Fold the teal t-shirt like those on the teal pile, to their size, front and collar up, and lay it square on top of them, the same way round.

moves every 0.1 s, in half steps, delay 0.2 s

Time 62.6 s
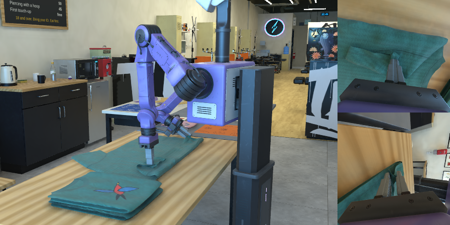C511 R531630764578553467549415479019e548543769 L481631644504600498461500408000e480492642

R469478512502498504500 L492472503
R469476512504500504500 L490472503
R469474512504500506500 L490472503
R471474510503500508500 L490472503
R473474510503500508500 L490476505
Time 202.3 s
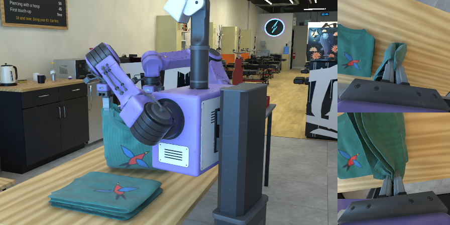C511 R485572620502600504532496595009e547518673 L437572636501600504532496595009e448513551

R499460486496494502500 L496460476496494502500
R499466488496494500500 L496464476496494502500
R499470488496494500500 L495470478
R499476490498494500500 L495476482498494500500
R501484492 L497484488498496500500
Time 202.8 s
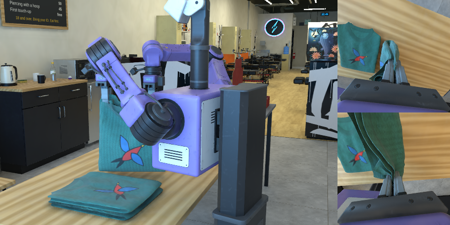C511 R485563617500600501528499596009e548515672 L436563631500600501528499596009e449509548

hold
hold
hold
hold
hold
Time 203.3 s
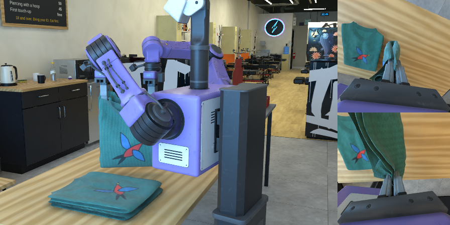C511 R485560616500600500526500597009e548514671 L436560629500600500526500597009e450508546

hold
hold
hold
hold
hold
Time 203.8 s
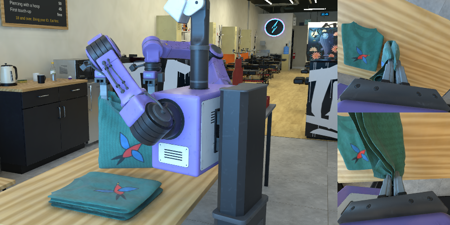C511 R485560616500600500526500597009e547514671 L436560629500600500526500597009e450508546

hold
hold
R500494498498498502500 L500492496500498500500
R500488498498496502500 L501486492500496500500
R500482496498494502500 L499480488500494500500
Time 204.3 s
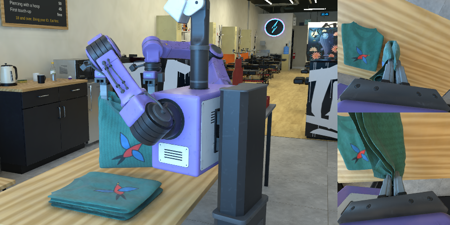C511 R485560616500600500526500597009e547514671 L436560629500600500526500597009e450508546

R502478496500494500500 L499478486500494500500
R502476494500492500500 L499476482498492500500
R504476494500490500500 L499476478498492500500
R505476492498488500500 L500476474498490502500
R505476492498488500500 L502476472498488502500
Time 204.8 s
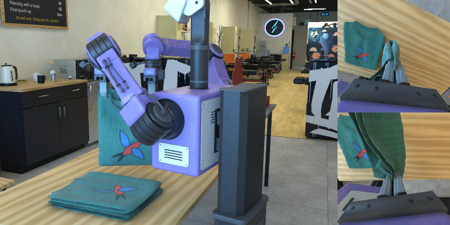C511 R485556615500600499523501597009e548513670 L436556627500600500522500597009e450506544

R505476490498486500500 L502476466498486500500
R507476488498484500500 L503476462496484500500
R507476486498482500500 L503476456496482500500
R507478486496480500500 L505478454496480500500
R509478487496478500500 L505478448496478500500
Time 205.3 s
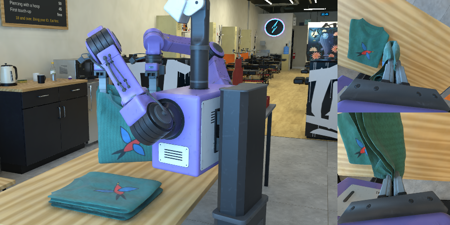C511 R486552614500600498514502599009e548512669 L436552621500600499514501599009e451502539

R509480487496478500500 L508480444496478500500
R511482485494476500500 L510482441494476500500
R509484483494474500500 L512484437492474499500
R509486483494470500500 L514484433492472499500
R509486483494470500500 L517486431492470499500
